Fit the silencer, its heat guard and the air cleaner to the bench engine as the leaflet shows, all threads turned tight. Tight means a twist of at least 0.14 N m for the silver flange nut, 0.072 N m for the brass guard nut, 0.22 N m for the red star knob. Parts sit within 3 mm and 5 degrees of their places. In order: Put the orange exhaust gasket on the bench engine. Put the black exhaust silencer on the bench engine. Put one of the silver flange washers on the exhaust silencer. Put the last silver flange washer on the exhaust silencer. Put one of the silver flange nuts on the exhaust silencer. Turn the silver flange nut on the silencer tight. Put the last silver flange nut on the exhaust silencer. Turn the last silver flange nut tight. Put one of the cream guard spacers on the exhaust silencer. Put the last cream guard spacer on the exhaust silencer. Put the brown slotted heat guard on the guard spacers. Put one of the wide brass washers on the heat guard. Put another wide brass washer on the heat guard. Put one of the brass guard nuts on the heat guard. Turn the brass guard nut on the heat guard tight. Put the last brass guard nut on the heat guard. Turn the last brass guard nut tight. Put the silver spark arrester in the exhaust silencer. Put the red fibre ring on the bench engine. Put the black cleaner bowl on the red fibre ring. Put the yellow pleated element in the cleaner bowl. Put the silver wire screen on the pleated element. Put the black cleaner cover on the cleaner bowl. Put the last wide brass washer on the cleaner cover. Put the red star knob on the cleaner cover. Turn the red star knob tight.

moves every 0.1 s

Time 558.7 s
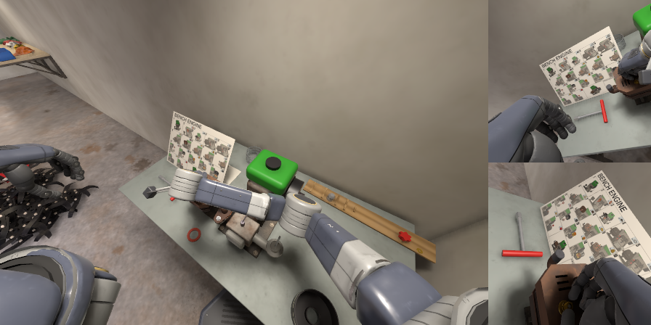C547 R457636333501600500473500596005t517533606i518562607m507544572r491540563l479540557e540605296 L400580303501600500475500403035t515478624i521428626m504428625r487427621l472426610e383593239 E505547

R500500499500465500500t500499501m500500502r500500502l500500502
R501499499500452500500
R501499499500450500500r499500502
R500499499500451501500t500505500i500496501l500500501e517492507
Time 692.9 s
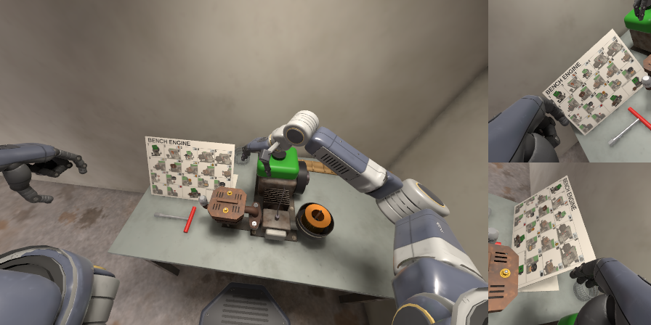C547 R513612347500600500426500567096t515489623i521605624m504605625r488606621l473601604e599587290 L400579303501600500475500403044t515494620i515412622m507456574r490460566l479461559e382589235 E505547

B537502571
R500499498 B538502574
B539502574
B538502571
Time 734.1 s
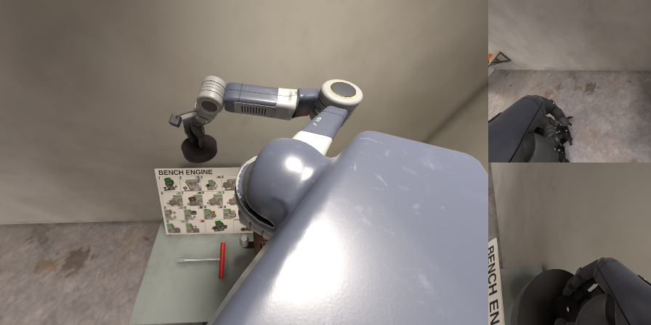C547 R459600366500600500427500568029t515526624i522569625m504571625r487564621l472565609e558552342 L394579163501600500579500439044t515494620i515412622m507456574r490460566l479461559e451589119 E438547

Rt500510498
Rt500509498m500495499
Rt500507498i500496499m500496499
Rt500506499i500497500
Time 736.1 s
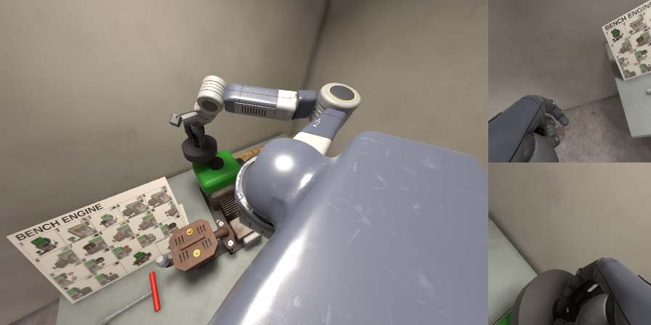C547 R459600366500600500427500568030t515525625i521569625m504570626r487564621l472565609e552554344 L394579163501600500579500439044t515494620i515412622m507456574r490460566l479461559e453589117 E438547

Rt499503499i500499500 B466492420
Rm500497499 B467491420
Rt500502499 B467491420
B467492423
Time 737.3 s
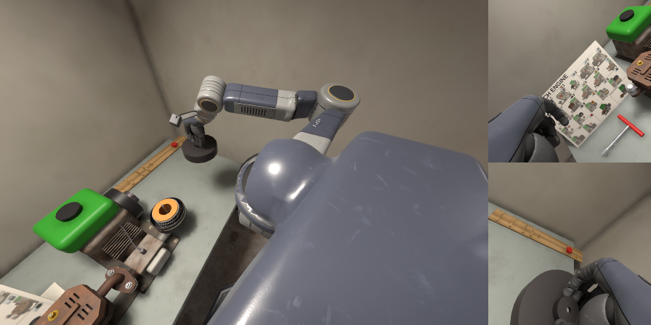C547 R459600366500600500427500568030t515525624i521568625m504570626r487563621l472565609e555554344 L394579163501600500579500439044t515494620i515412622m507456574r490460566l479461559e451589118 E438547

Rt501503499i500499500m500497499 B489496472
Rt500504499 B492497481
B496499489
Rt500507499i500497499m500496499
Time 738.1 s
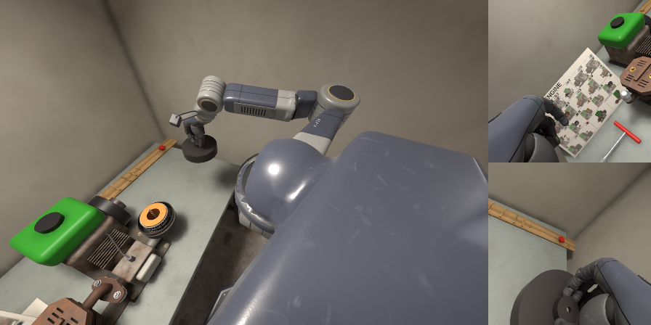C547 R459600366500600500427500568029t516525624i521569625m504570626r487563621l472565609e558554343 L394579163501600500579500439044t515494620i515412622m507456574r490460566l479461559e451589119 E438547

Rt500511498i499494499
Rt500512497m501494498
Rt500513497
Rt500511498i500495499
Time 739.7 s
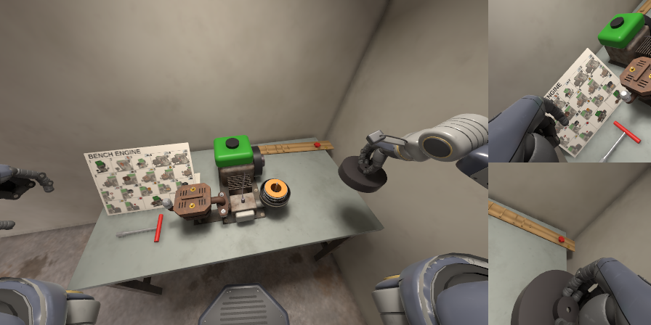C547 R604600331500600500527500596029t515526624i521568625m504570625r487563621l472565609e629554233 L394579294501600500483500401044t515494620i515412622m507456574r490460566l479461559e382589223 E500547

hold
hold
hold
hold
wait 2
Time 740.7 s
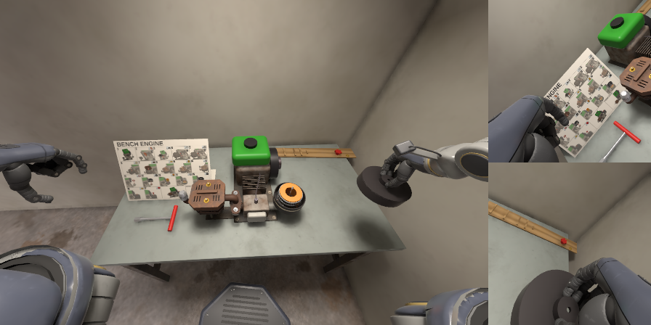C547 R610599323500600500533500594029t515525624i521568625m504570626r487563621l472565609e629553224 L400579303501600500475500403044t515494620i515412622m507456574r490460566l479461559e381589234 E505547

R472498507500494500500
R464501509500492500500t500506499e502495522
R458503511500490500500t500504499e501494529
R454505512500488500500i500499499e501499533
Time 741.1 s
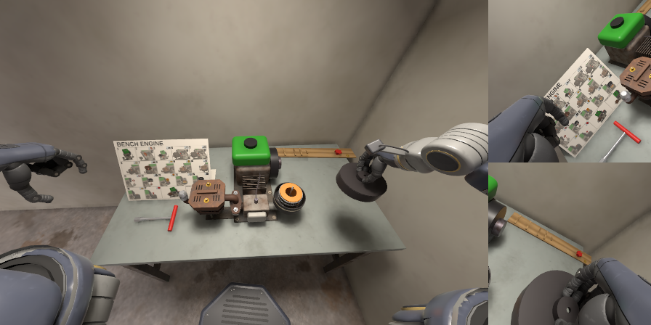C547 R592600328500600500519500598030t515525624i521568626m504570626r487563621l472565609e630552234 L400579303501600500475500403044t515494620i515412622m507456574r490460566l479461559e382589234 E505547

R451506512500487500500t500503499m501497499e499501538
R450508513500486500500e497502541
R450510513500486500500t500506499i499498500e494503543
R451513513501486500500t501510498i499496500m500496499e492505542
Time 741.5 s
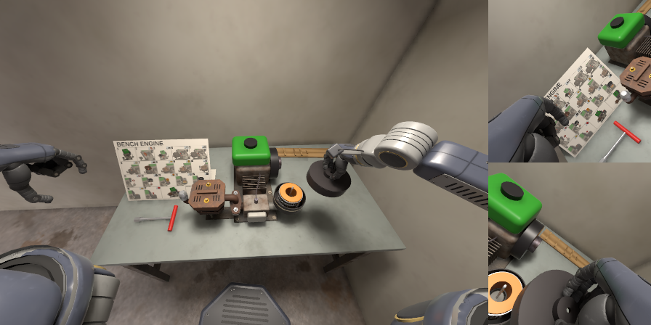C547 R569605334501600499498501600030t515524624i521568625m504570626r487563621l472565609e629552252 L400579303501600500475500403044t515494620i515412622m507456574r490460566l479461559e382589233 E505547

R453516512501487500500t501515497i499494499m500494499e489509542
R457520511500488500500e488510539
R462523509500490501500t501511498i500495499m500494498
R474523506500493500500t500507498i500496499m500495498
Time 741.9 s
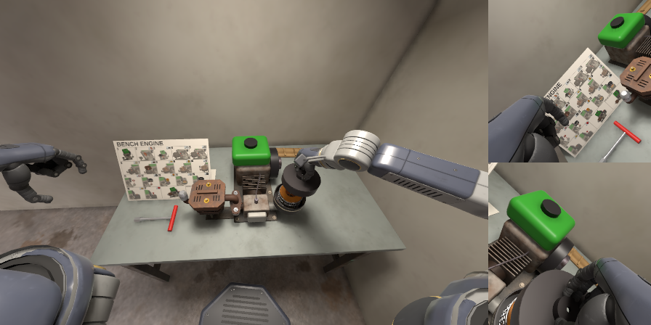C547 R551614339501600499481501598029t516526624i521568626m504570626r487563621l472565609e624557269 L400579303501600500475500403044t515494620i515412622m507456574r490460566l479461559e382589233 E505547

R487521502501495500500t500505499i500497499
R496512500t500504499
Rt500504499i500499500m500497499
Rt500503499
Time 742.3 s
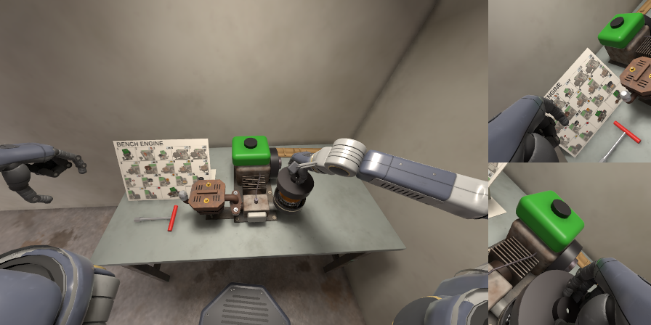C547 R549619339501600500478500598030t516524624i521568625m504570626r487563621l472565609e622561272 L400579303501600500475500403044t515494620i515412622m507456574r490460566l479461559e382589233 E505547

Rt500504499
R500499499t500506499
Rt500508499i500497499m501496499
R501504498t500509499
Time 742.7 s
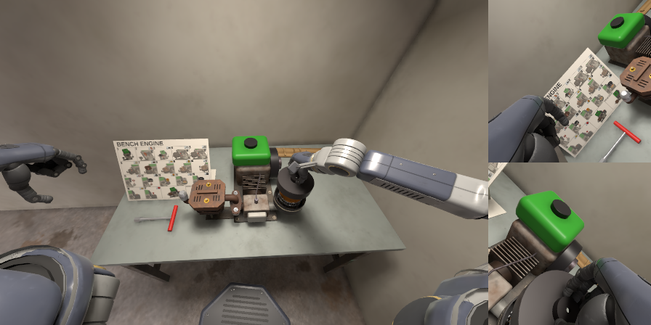C547 R549619339501600500478500598029t516525624i521568625m504570626r487563621l472565609e622561272 L400579303501600500475500403044t515494620i515412622m507456574r490460566l479461559e382589233 E505547

R501512498t500507499
R501519498500499500500t499505499i500498500e501509499
R501522498t499504499i500499500m500496499e500510500
R501520499t499503499
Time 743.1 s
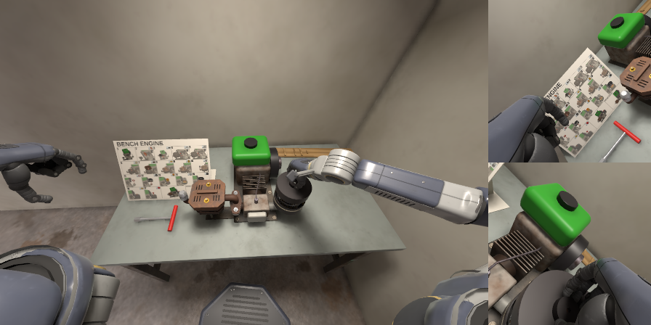C547 R549628339501600500477500597030t515525625i521568626m504570626r487563621l472565609e622565272 L400579303501600500475500403044t515494620i515412622m507456574r490460566l479461559e382588233 E505547

R500518499m500497499
R500516499t500503499
R500514499
R500511499
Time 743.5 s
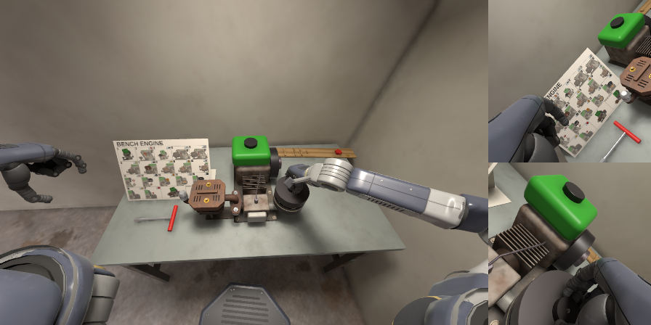C547 R549635339501600500477500597030t515524624i521568625m504570626r487563621l472565609e622570272 L400579303501600500475500403044t515494620i515412622m507456574r490460566l479461559e382588233 E505547

R501509499t500507499i499498500
R501506499t500503500i500499500m500498500
Rt500499500i501500500m500499500
Rt500498500i500502500m500501500r500502500l500502500
Rt500497500i500503500m500503500r500503500l500503500
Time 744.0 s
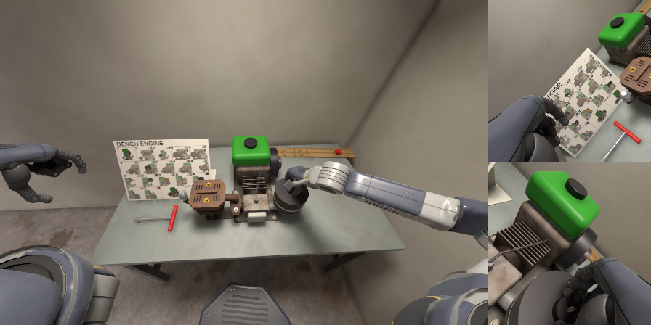C547 R549637339501600500477500597031t515523624i522568626m504570626r487563621l472565609e622572272 L400579303501600500475500403044t515494620i515412622m507456574r490460566l479461559e382588233 E505547

Rt500496500i500505500m500505500r500505500l500505500
Rt500492500i500509500m500508500r500512500l500512500
Rt500492500i500509500m500508500r500513500l500515500
Rm500505499r500512500
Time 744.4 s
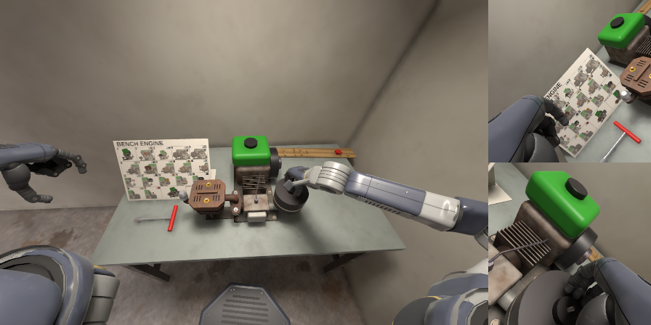C547 R549637339501600500477500597047t515516624i521577626m504578626r487574621l472577610e622572272 L400579303501600500475500403044t515494620i515412622m507456574r490460566l479461559e382588233 E505547

hold
hold
hold
hold
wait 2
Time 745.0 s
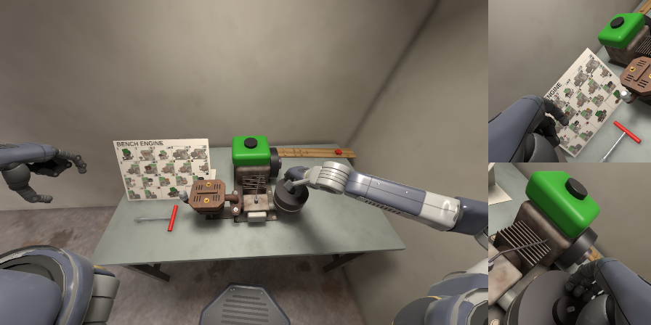C547 R549637339501600500477500597052t515513624i521580626m504580625r487580621l472583609e622572272 L400579303501600500475500403044t515494620i515412622m507456574r490460566l479461559e382588233 E505547

R500485499e501489501
R501469498500501500500e503477500
R504458495e504472496
R508452492500502500500e506469489
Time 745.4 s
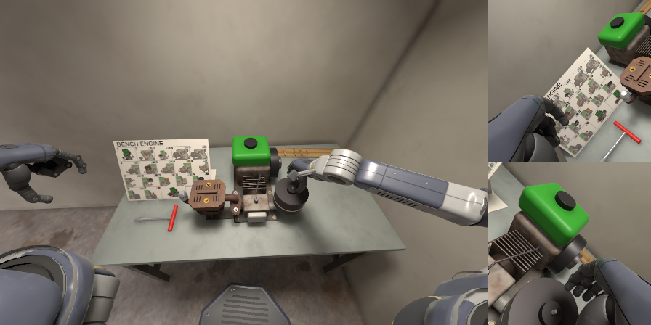C547 R550626338501600500478500598052t515513624i521580626m504580625r487580621l472583609e623564271 L400579303501600499475500403044t515494620i515412622m507456574r490460566l479461559e382589233 E505547

R512450487e509469481
R516452483500502501500e509472474
R520456480500503501500
R523458477500503500500
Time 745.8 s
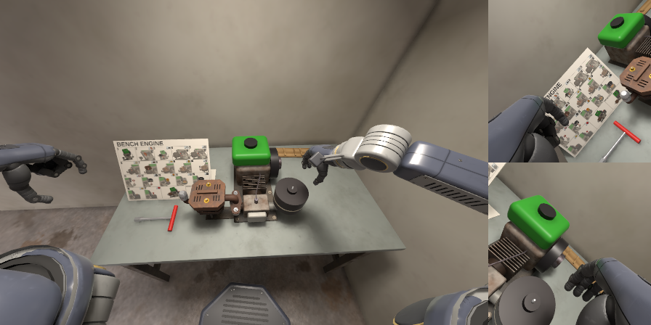C547 R558602331500600501482499598052t515513624i521580626m504580625r487580621l472583609e627552260 L400579303501600500475500403044t515494620i515412622m507456574r490460566l479461559e382589233 E505547

R526461474499502500500
R529465472499502500500
R532469470500503500500e504495450
R533472468500503500500e502500447
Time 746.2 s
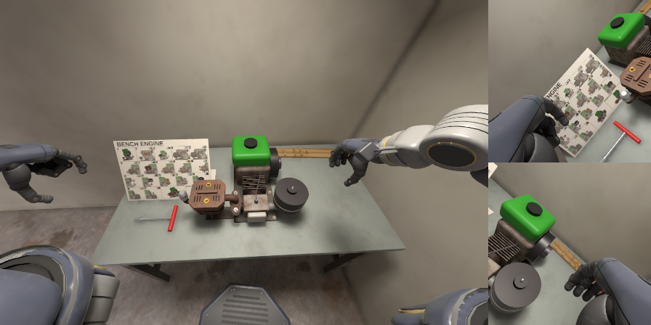C547 R571587318501600501486499599052t515513624i521580626m504580625r487580621l472583609e630548239 L400579303501600499475500403044t515494620i515412622m507456574r490460566l479461559e382589233 E505547

R534475467e499508448
R535478466499502501500e497517452
R536483466499503501500e497533464
R535489467e497546477
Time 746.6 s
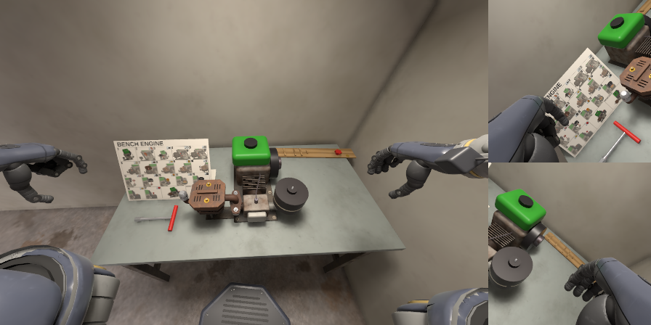C547 R586578304500600501490499599052t515513624i521580626m504580625r487580621l472583609e629556219 L400579304501600500475500403044t515494620i515412622m507456574r490460566l479461559e382589234 E505547

R529498473500501500500e496546485
R520506481500501500500e495537492
R511506490e497521496
Re499505499
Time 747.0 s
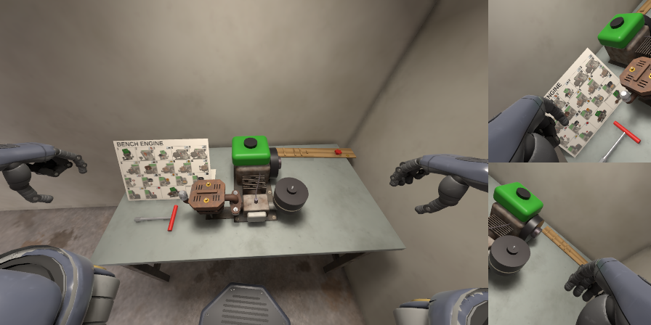C547 R593579297500600501490499600052t515513624i521580626m504580625r487580621l472583609e627572214 L400579303501600500475500403044t515494620i515412622m507456574r490460566l479461559e381589234 E505547

hold
hold
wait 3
R501500499
hold
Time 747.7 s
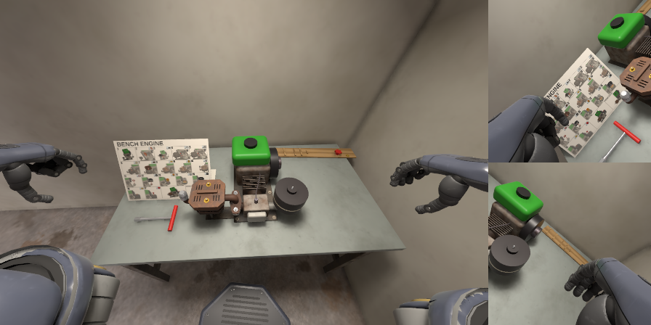C547 R593580297500600500490500600052t515513624i521580626m504580625r487580621l472583609e627572214 L400579303501600500475500403044t515494620i515412622m507456574r490460566l479461559e382589234 E505547

hold
R500500499
hold
R502496505500501500500e503500511
R507488515500503500500e507497526
R512484527500505500500e509490532
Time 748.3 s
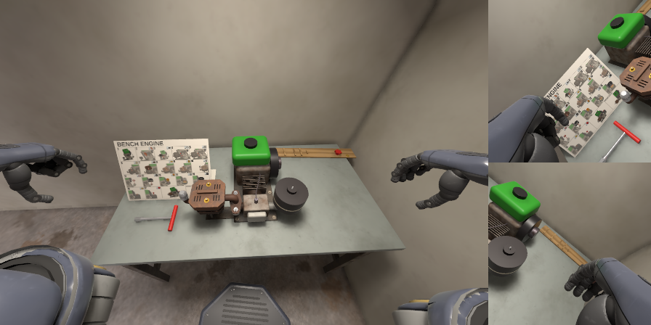C547 R595577300500600500493500600052t515513624i521580626m504580625r487580621l472583609e628572219 L400579304501600500475500403044t515494620i515412622m507456574r490460566l479461559e382589234 E505547

R516485538500506500500e508482533
R518487544500507500500e506479533
R519488546500508500500e504479534
R520490547500509499500e501479535
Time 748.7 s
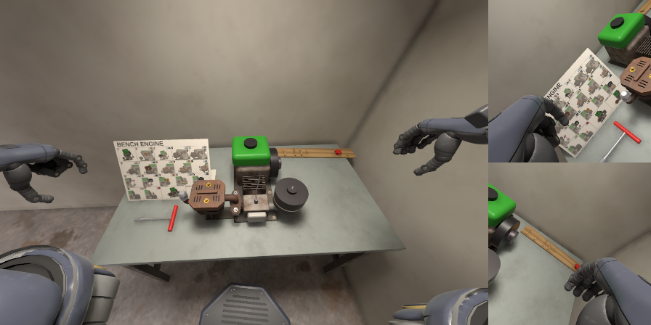C547 R602572319499600499503501600052t515513624i521580626m504580625r487580621l472583609e631563234 L400580303501600500475500403044t515494620i515412622m507456574r490460566l479461559e382589234 E505547

R521492547501510499500e499483533
R520493547501510500500e496484535
R520494547501510500500e494485536
R521495547501510499500e492486535
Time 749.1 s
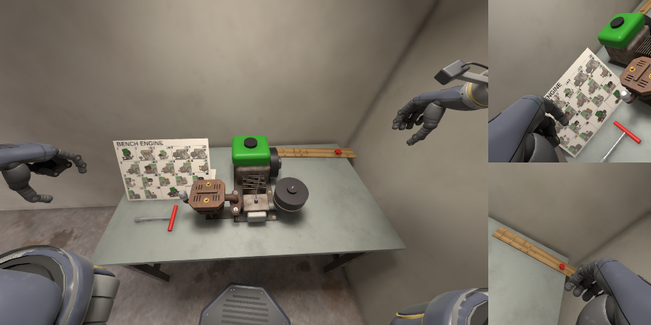C547 R611568340499600499518501598052t515513624i521580626m504580625r487580621l472583609e629555250 L400579303501600500475500403044t515494620i515412622m507456574r490460566l479461559e382589234 E505547

R521496547501510499500e489488538
R521497547501510499500e486495541
R521499547501509499500e482499546
R520501547501508500500e479497543
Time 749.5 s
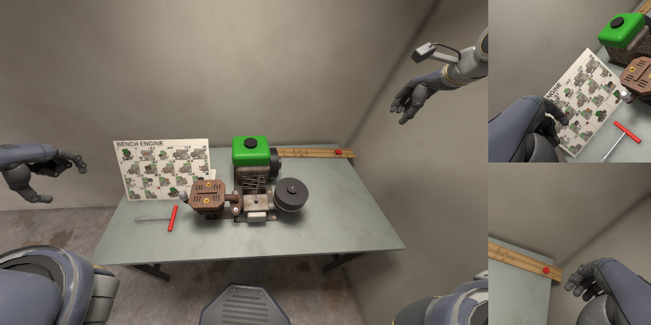C547 R621567362500600499532501595052t515513624i521580626m504580625r487580621l472583609e623552268 L400579303501600500475500403044t515494620i515412622m507456574r490460566l479461559e382589233 E505547

R519504546501508500500e476493540
R517508538501507499500
R513512526501504499500
R508511514501502499500
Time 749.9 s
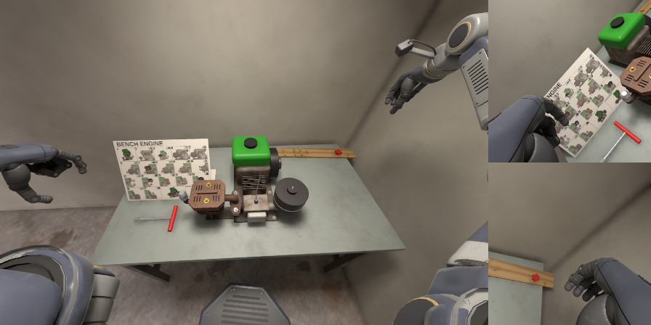C547 R628571378499600499541501591052t515513624i521580626m504580625r487580621l472583609e614550282 L400579303501600500475500403044t515494620i515412622m507456574r490460566l479461559e382589233 E505547

R504506505
hold
R500499498500501500500
hold
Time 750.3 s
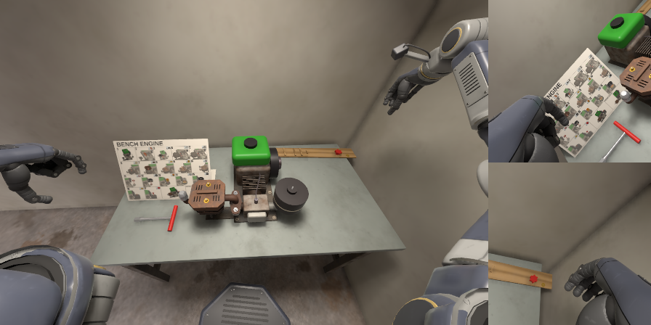C547 R629572380500600500542500591052t515513624i521580626m504580625r487580621l472583609e613551284 L400579303501600500475500403044t515494620i515412622m507456574r490460566l479461559e382589233 E505547

hold
hold
R500500499
Rt500497500i499504500m500495498r500499500
Rt500490501i497512501m500482489r500487496l501493500
